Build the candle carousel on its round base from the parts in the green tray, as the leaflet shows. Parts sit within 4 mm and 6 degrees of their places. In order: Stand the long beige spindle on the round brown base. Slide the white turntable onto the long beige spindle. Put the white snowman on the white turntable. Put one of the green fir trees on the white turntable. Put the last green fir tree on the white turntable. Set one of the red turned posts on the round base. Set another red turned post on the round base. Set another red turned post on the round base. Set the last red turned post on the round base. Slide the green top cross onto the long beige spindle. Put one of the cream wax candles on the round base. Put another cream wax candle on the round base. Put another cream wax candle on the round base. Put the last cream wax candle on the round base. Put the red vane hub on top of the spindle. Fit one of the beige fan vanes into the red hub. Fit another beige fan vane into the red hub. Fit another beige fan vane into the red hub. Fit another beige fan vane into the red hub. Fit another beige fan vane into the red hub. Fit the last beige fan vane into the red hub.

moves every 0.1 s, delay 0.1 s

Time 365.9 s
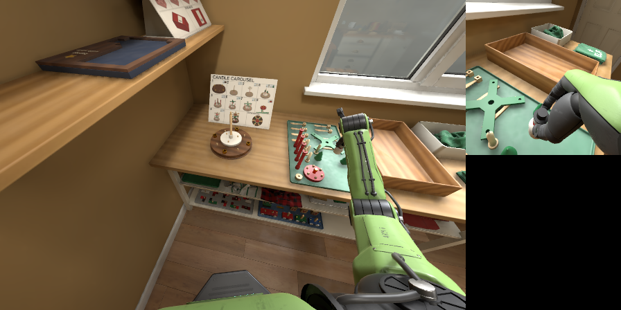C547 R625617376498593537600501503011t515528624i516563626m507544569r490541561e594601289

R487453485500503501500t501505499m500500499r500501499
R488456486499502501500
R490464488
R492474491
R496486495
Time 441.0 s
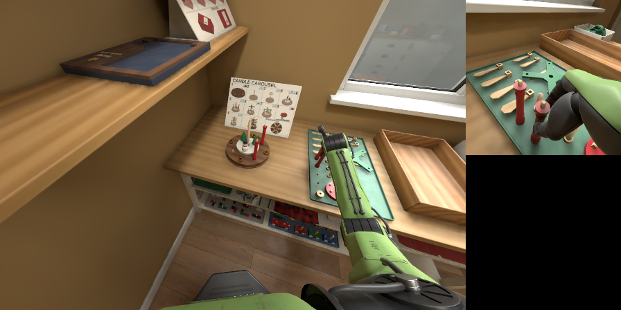C547 R612637376493591540598500518005t515531625i516559627m506543574r490540566e589613280

Rt501506498i501494497m500500498r500500497
Rm500500497
Rt500510498i501491498m500500497r500500497
Rt500509498m500500497r500500497
hold
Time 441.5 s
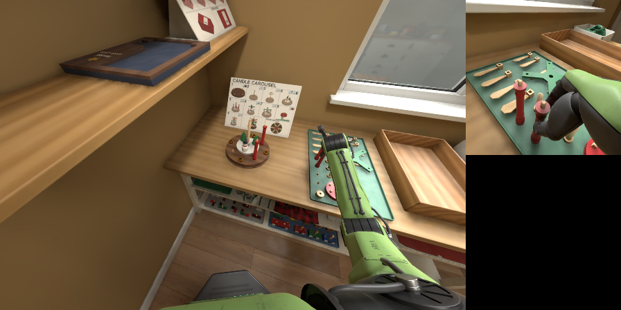C547 R612637376493591540598500518004t515532625i516559626m507543570r490540562e589613280

R500499500m500500497r500501497
R500493500500501500500
R499484500
R494473501t501508498m500501498
R487467502500499500500
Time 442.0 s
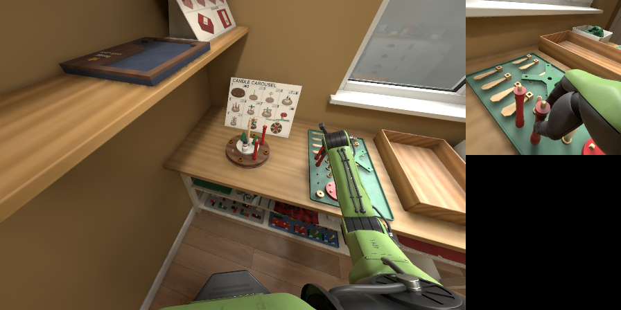C547 R611631376493591540599500517004t515532625i516558627m507544567r490541559e589612282

R472469504500494500500
R459474506500488500500
R452477507500485500500
R451477508500484500500
R451478508500484500500
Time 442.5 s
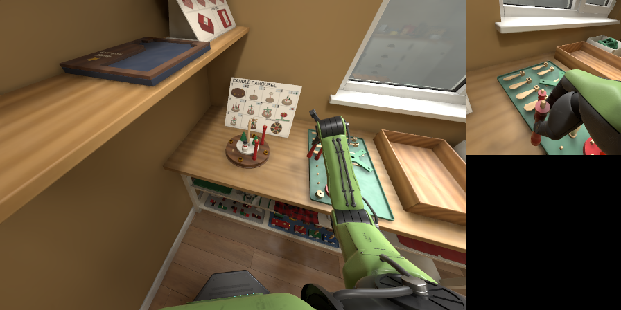C547 R591616379485591538593499537004t515532625i516558627m507545566r490541559e582612288

R451478509500484500500
R450478509500484500500
R450477509500483500500
R450477508500483500500
R450478508500483500500
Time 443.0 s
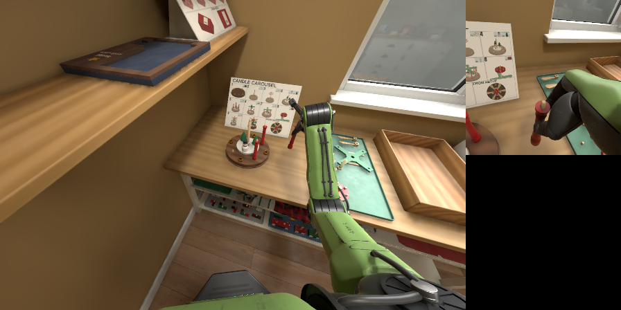C547 R565604383475591532578499563004t515532625i516558627m507545566r490541559e567611297

R451478508500484501500
R453479508500485501500
R460482507500487500500
R470487505500490500500
R484493503500494500500
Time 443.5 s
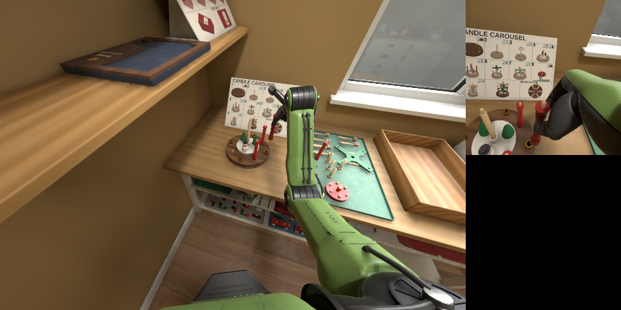C547 R544595386467591525560500580004t515532625i516558627m507545566r490541559e552606305

R494498501
hold
hold
Rt502508498
hold
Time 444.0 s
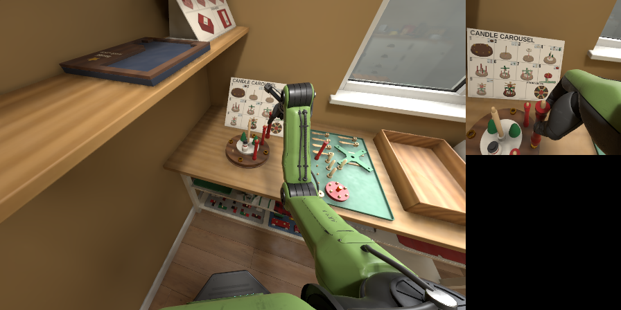C547 R542594386467591524558499581004t515532625i516558627m507545566r490541559e551606305

hold
R500500501
hold
hold
hold
B501500505
